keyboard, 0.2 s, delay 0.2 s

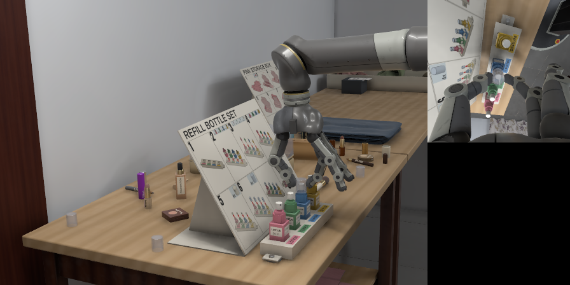R 188 420 1349, 5 100 -2, 95 -6 -30, 18, tips 0 -23 175, 30 105 172, 0 19 177, -30 95 176. Base. Camera 543, -1 24 97, 100 3 0

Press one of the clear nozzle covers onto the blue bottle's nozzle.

> f5 x15
